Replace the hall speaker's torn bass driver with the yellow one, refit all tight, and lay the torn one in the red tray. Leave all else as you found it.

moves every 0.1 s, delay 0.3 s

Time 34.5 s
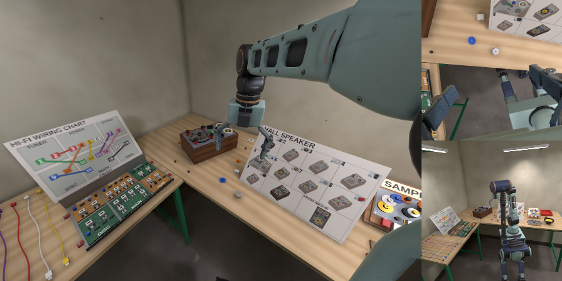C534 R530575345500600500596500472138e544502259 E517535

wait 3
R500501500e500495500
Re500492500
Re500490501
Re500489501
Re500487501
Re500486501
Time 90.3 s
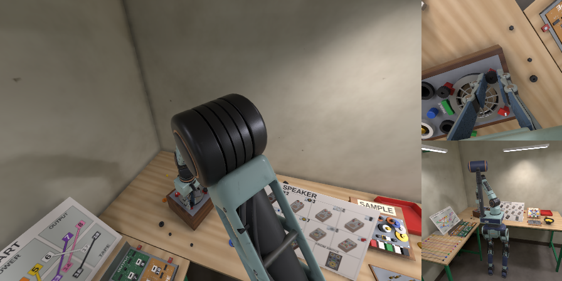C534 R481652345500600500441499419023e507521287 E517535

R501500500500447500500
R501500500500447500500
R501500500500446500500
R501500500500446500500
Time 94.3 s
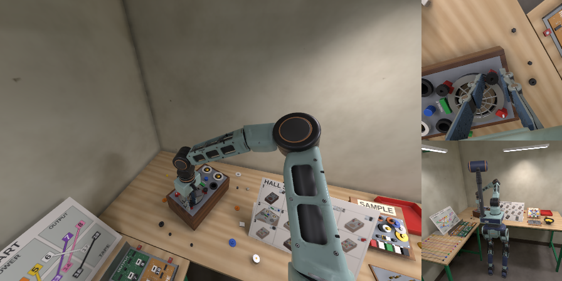C534 R481652345500600500436500424033e556542321 E517535

R500499500500553500500
R500500500500553501500e489489491
R500500500500554501500
R500500500500554500500
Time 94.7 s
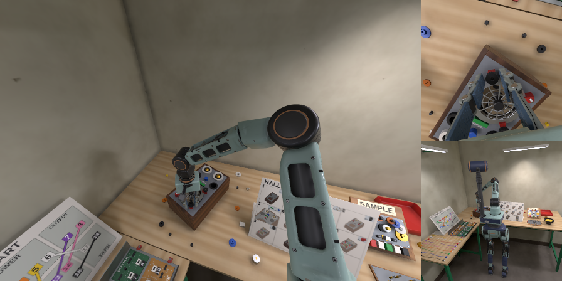C534 R481652345500600500400500491033e551536317 E517535

R500499500500554500500
R499500500500554500500
R500500500500554500500
R500500500500554500500
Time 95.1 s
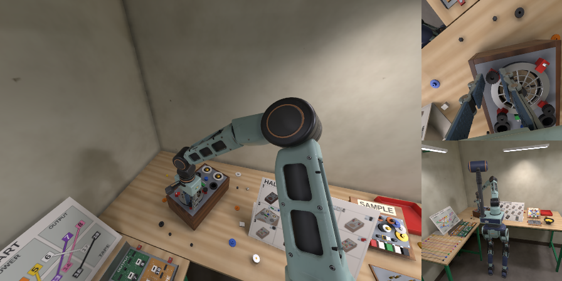C534 R481652345500600500425500566033e545530312 E517535

R500499500500553500500
R500499500500554500500
R500500500500553500500
R500500500500553500500
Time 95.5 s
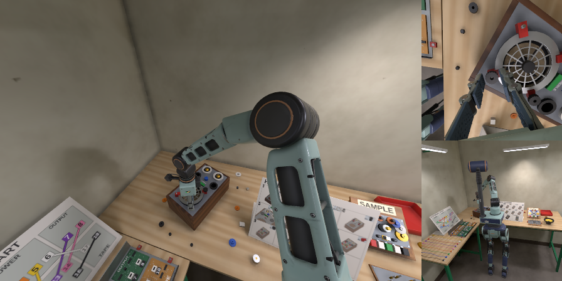C534 R481652345500600500497500600033e538526307 E517535

R500500500500554500500
R500500501500553500500
R500500500500554501500
R500500500500554501500
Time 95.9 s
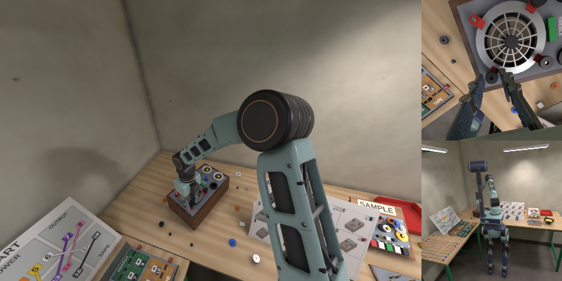C534 R481652345500600500570500571033e531523302 E517535

R500499500500554500500
R500500500500553500500e488498493
R500500500500554500500
R500500500500554500500
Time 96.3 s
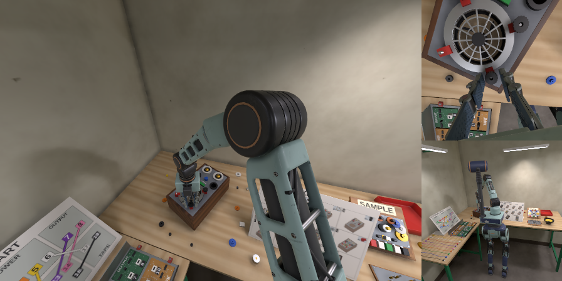C534 R481652345500600500600500498033e525521298 E517535

R499500500500553500500
R500500500500554500500
R500500500500554500500
R500500500500554500500
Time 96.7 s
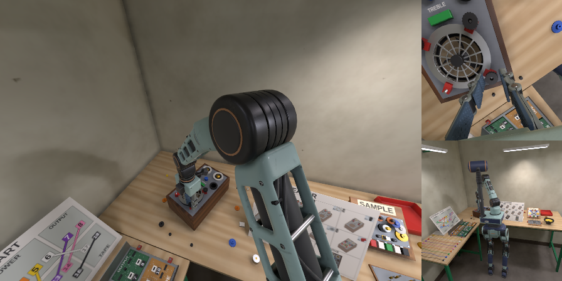C534 R481652345500600500567500426033e519520295 E517535

R500500500500554500500
R500500500500553500500
R500500500500553500500
R500500499500550500500
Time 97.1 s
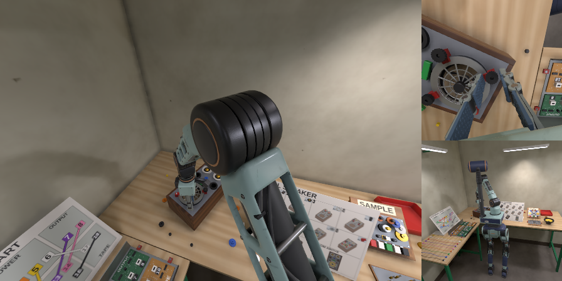C534 R481652345500600500492500400033e513520291 E517535

R500500499500532500500
hold
hold
hold
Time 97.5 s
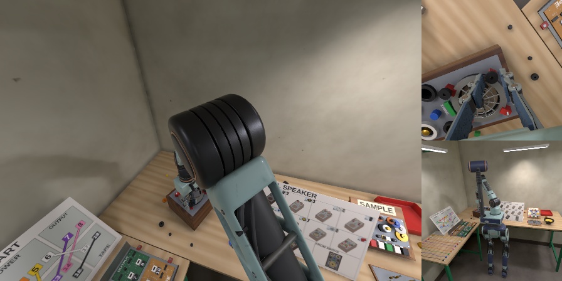C534 R481652345500600500426500432033e507521287 E517535

R500500500500500500480
hold
hold
R500500500
hold
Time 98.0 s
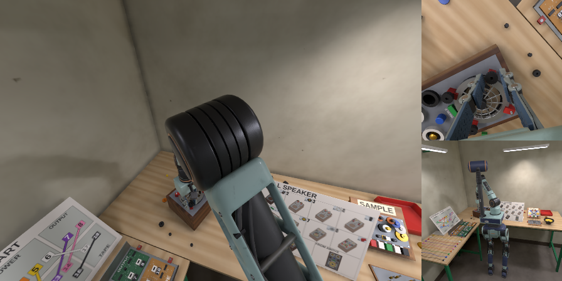C534 R481652345500600500424500435031e506521286 E517535

hold
R500500500500488500500
R500500500500466500500
R500500500500451500500
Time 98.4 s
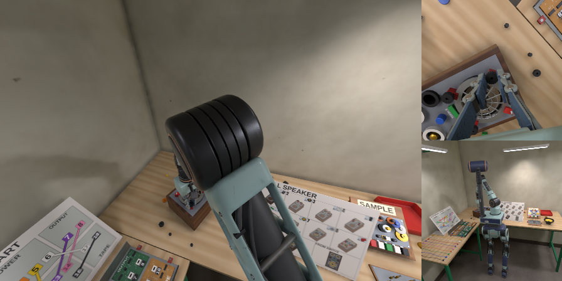C534 R481652345500600500424500435023e506521286 E517535

R500500500500447500500
R500500500500447500500
R500500500500446500500
R500500500500447500500e517499510
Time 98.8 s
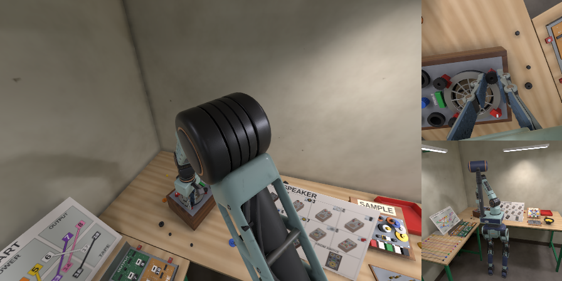C534 R481652345500600500459500409023e509521288 E517535

R500500500500446500500
R500500500500446500500
R500500500500447500500
R500500500500446500500
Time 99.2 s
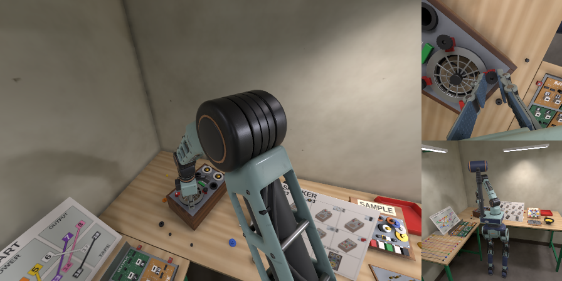C534 R481652345500600500538500407023e516520292 E517535

R500500500500447500500
R500500500500447500500
R500500500500446500500
R500500500500446500500
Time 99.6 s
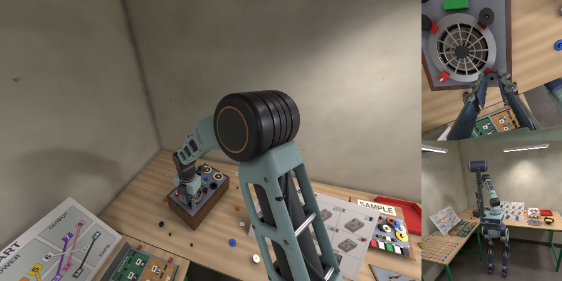C534 R481652345500600500593500464023e521521296 E517535

R500501500500447500500
R500501500500446500500
R500501500500447500500
R501501500500446500500e518507512
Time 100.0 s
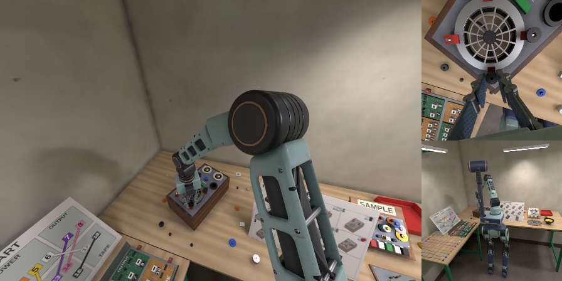C534 R481652345500600500590500543023e528522300 E517535

R501501500500446500500
R501501500500447500500
R500501500501446500500
R500501500501446500500
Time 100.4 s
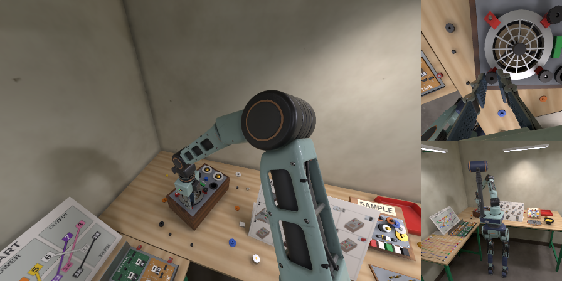C534 R481651345500600500531500595023e535524305 E517535

R500501500500446500500
R501501500500446500500
R501501500500447500500
R501501500500447500500
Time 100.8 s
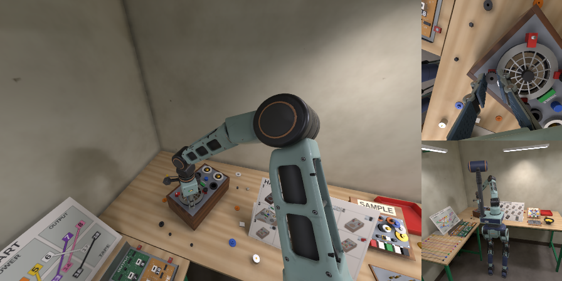C534 R481651345500600500452500588023e541528310 E517535

R500501500500446500500e518515513
R500501500500447500500
R500501500500446500500
R500501500500446500500
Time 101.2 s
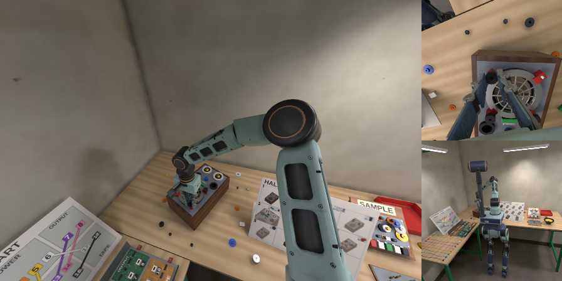C534 R481651345500600500403500525023e547532314 E517535

R500501500499446500500
R500501500500458500500
R500501500500480500500
hold
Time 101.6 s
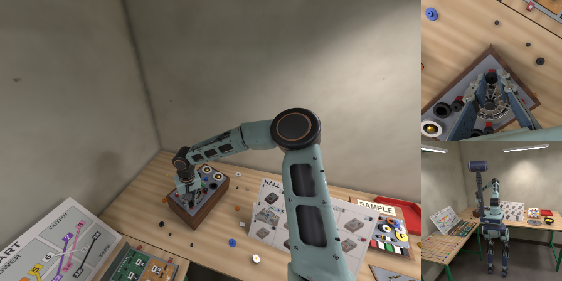C534 R481651345500600500415500448023e554539319 E517535

hold
R500501500500500500510
hold
hold
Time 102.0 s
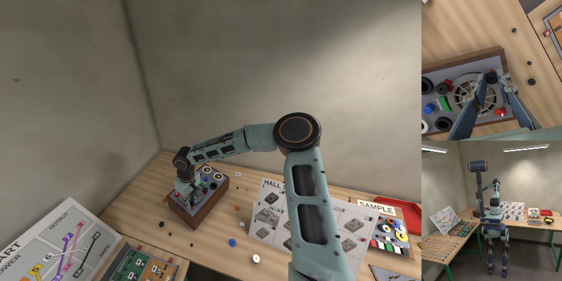C534 R481651345500600500441500420023e556542321 E517535

hold
R500500500500504500500
R500500500500523500500
R500500500500543500500
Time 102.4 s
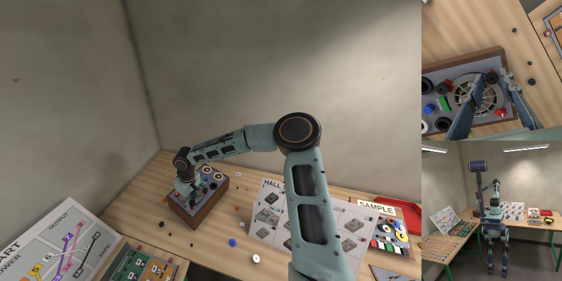C534 R481652345500600500441500419033e556542321 E517535

R500500500500552500500e490487492
R500500500500554500500
R500500500500554500500
R499499500500554500500
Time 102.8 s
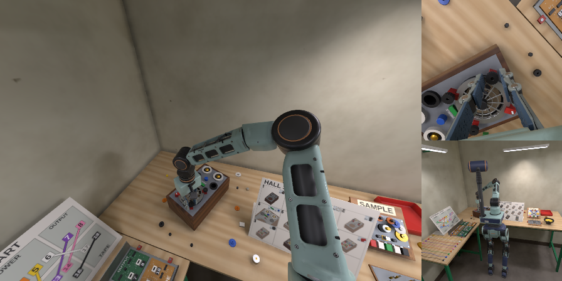C534 R481652345500600500418500443033e554539319 E517535

R500499500500553500500
R500500500500554500500
R500500499500554500500
R500500500500554500500
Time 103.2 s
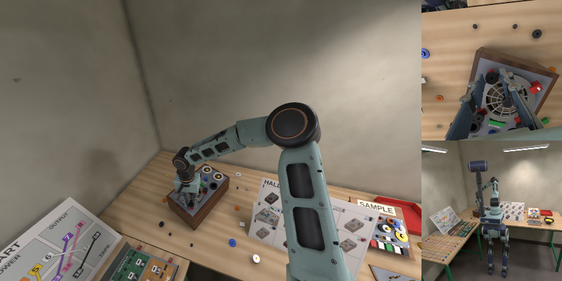C534 R481652345500600500402500521033e548533315 E517535

R500499500500554500500
R500500500500554500500
R500500500500554500500
R500500500500554500500e487494490
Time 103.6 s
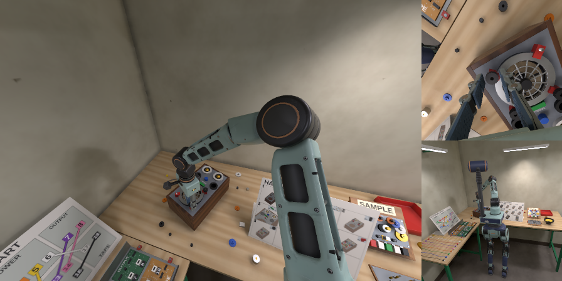C534 R481652345500600500448500585033e541528310 E517535

R500500500500553500500
R500499500500554500500
R500499500500554500500
R500500500500553500500
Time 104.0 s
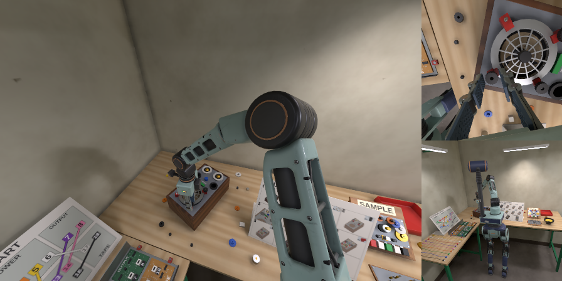C534 R481652345500600500526500596033e535524305 E517535

R500500500500554500500
R500500500500554500500
R500500500500554500500
R500500500500553500500
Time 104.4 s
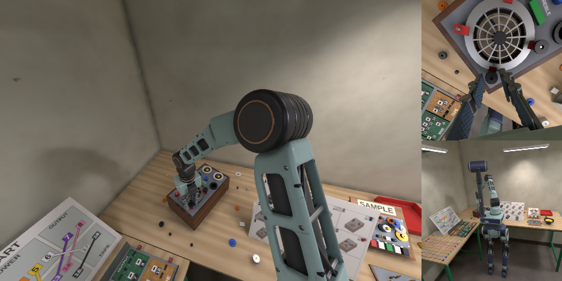C534 R481651345500600500588500547033e528522301 E517535

R500500500500553500500
R500500500500554500500
R500500500500554500500
R500500500500553500500
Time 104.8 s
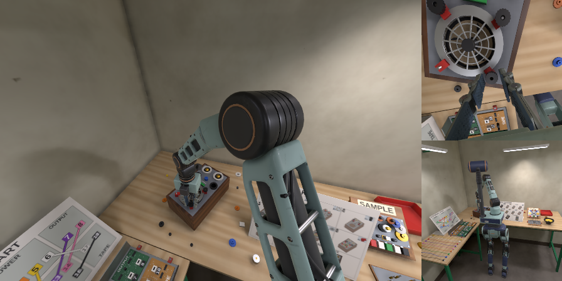C534 R481651345500600500595500468033e522520296 E517535

R500500500500554500500
R500500500500553500500
R500500500500553500500e489500493
R500500500500554500500
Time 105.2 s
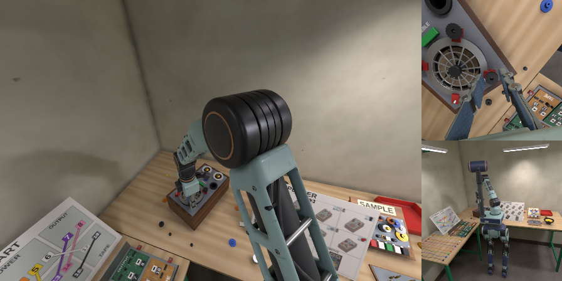C534 R481651345500600500542500409033e516520292 E517535

R500500500500554500500
R500500499500550500500
R500500500500531500500
R500500500500511500500
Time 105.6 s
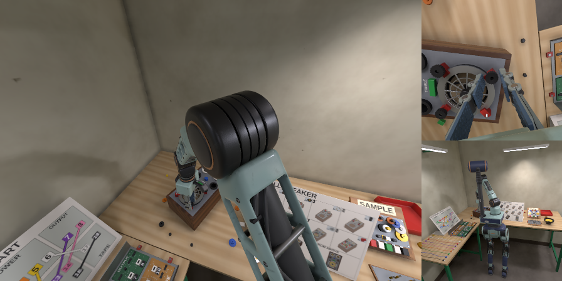C534 R481652345500600500463500407033e510520289 E517535

hold
hold
R500500500500499500480
hold
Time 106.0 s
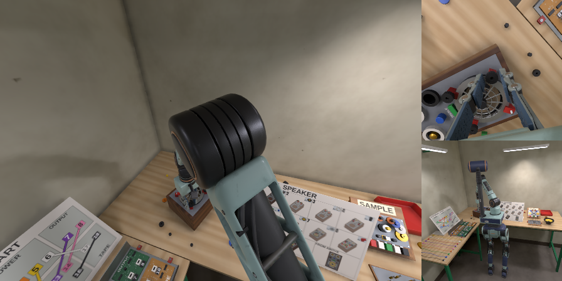C534 R481652345500600500424500435033e507521287 E517535

hold
hold
hold
hold
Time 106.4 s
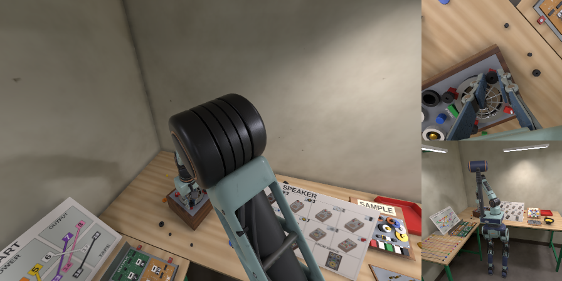C534 R481652345500600500424500435025e507521287 E517535

R500500500500496500500
R500500500500478500500
R500500500500458499500
R500500500500448499500
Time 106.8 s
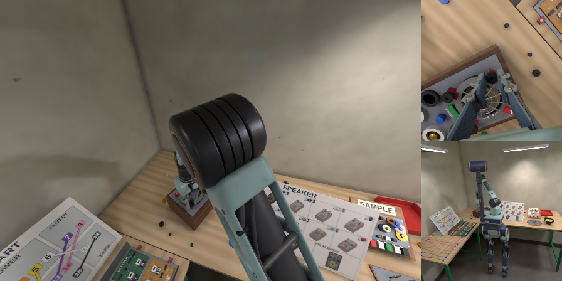C534 R481652345500600500425500434023e507521287 E517535

R500500500501446500500
R500500500501445500500
R500500500500446500500
R500499500500447500500
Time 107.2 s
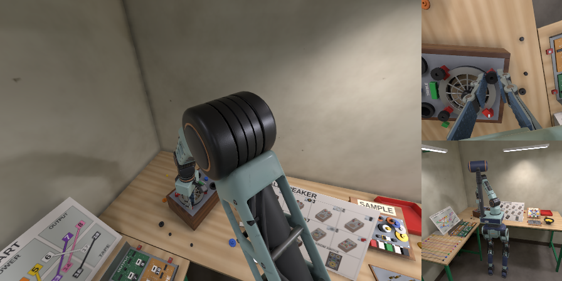C534 R481652345500600500477500403023e510521289 E517535

R500499500500446500500
R500499500500447500500
R500499500500446500500
R500499500500446500500
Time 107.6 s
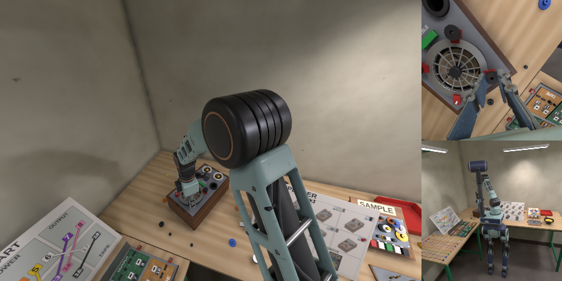C534 R481651345500600500555500417023e516520293 E517535

R500499500500447500500e517502510
R500499500500447500500
R500499500500446500500
R500499500500446500500
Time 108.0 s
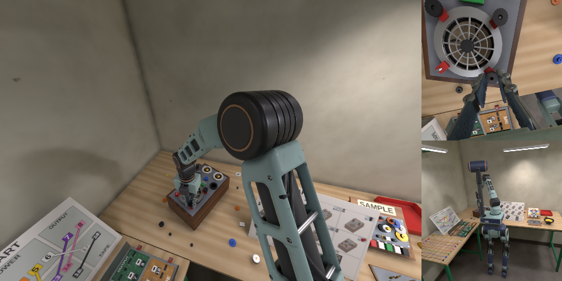C534 R481651345500600500599500483023e522520296 E517535

R500499500500447500500
R500499500500446500500
R501499500500446500500
R501499500501447500500
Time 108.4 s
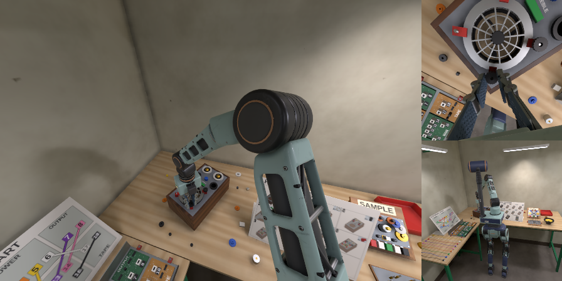C534 R481651345500600500580500560023e529522301 E517535

R500499500501446500500
R500499500500446500500
R501499500500446500500e517509511
R501499500501446500500
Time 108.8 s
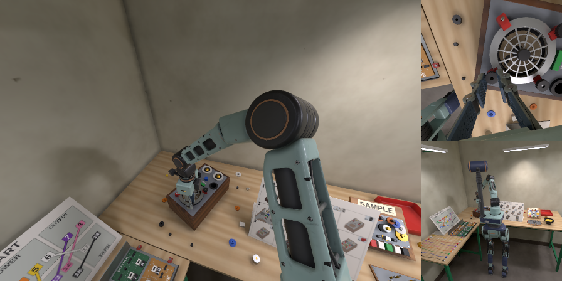C534 R481651345499600500511500599022e535524305 E517535

R501499500501447500500
R501498500501446500500
R501498500500446500500e517512512
R501498500500446500500
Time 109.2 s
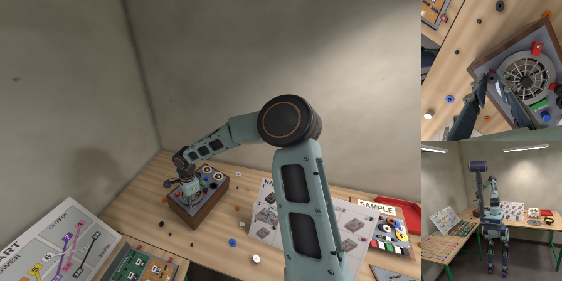C534 R481651345500600500435500576022e542528310 E517535

R501498500500446500500
R501498500500447500500
R501498500500446500500
R500500499500446500500e515517510
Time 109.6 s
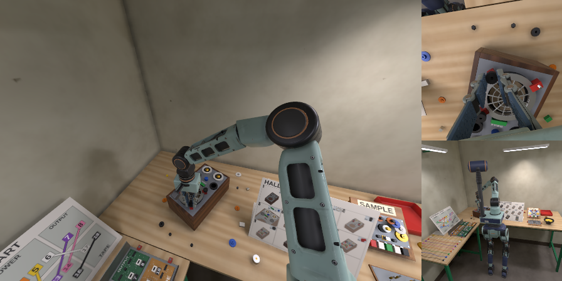C534 R481651345500600500400500505022e549534315 E517535

R500501499500450500500
R500501500499470500500
R500500500500489500500
R500500500500498500500
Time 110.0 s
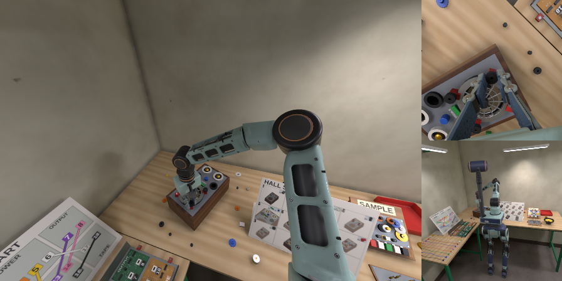C534 R481650345500600500427500432022e555540319 E517535

hold
hold
R499492498500504500500
R496484494500510500500
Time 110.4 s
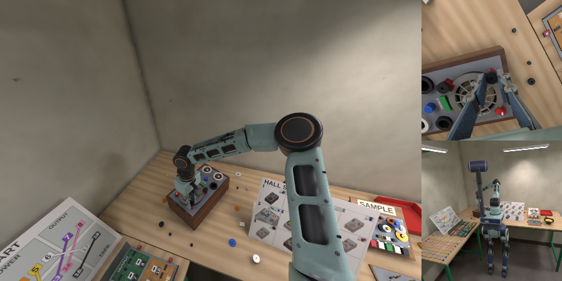C534 R481650345500600500441500419022e557542321 E517535

R487483484500525500500
R478490475500538500500
R474499470500545500500
R474509469500548500500
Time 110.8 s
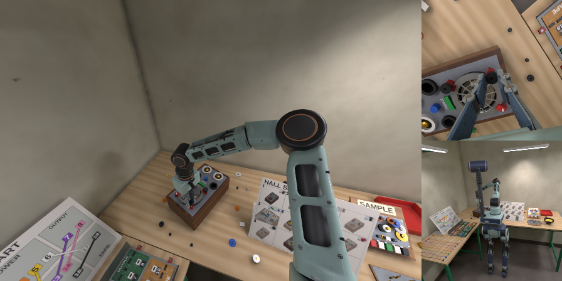C534 R480646343500600500431500427022e556540319 E517535

R480523477500550501500
R487535485500551501500
R494542494500550501500e473509504
R498543499500549501500
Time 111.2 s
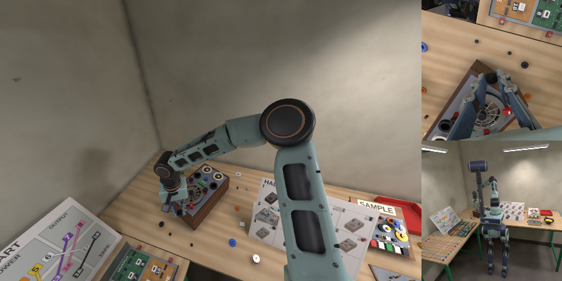C534 R469648330500600500401500487022e544531313 E517535

R500544500500547501500
R500542500500542500500
R500538500500526500500
R500532501501509500500
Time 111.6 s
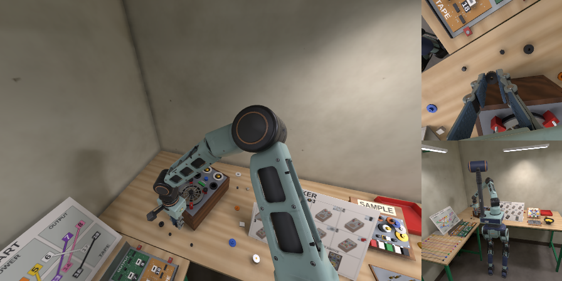C534 R467666328500600500418500558022e531534314 E517535

R501524500
R500516500
R500508500
hold
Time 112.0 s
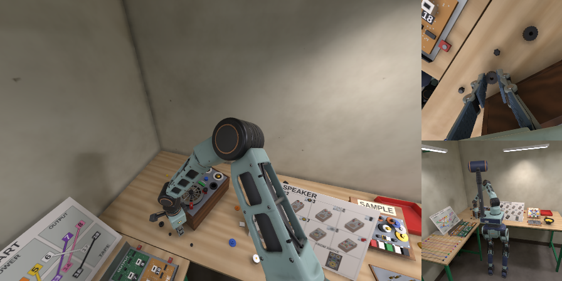C534 R467680328500600500440500580022e521542317 E517535

R500502500
hold
R500502500500500500513
hold
hold
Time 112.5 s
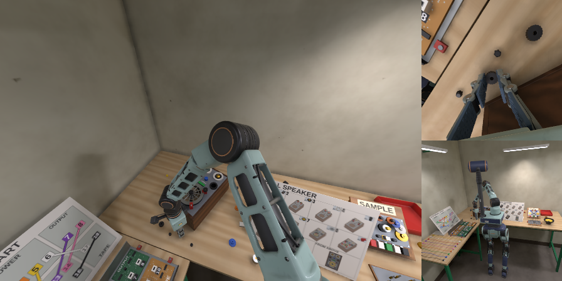C534 R467684328500600500440500580022e519544318 E517535

hold
R500499500
R500489500
R500478500500503500500
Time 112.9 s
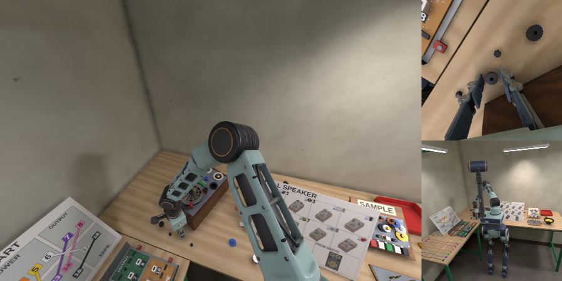C534 R467685328500600500440500580036e518544318 E517535

R500473500500519500500
R500472500500537500500
R500471499500546500500
R500471500499549500500
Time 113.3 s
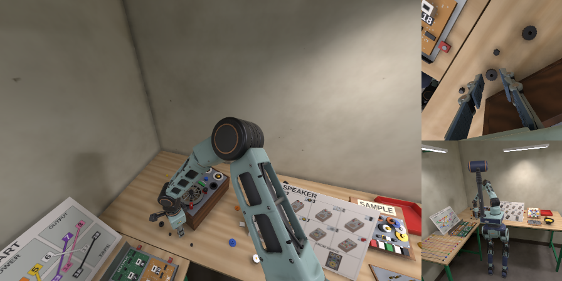C534 R467678328500600500445500583036e520541316 E517535

R500472500499550500500
R500472500500550500500
R500472500500551500500
R500472500500551500500
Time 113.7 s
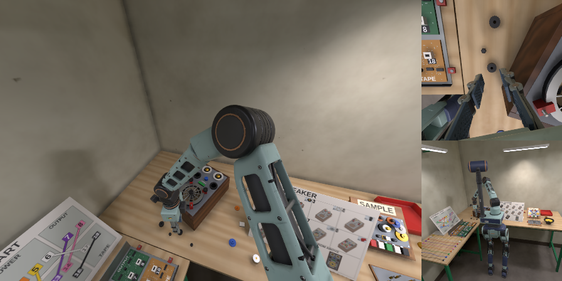C534 R467666328500600500511500599036e520530307 E517535

R502473503500550500500
R505474506500550500500
R509478511499550500500
R513484517499549500500
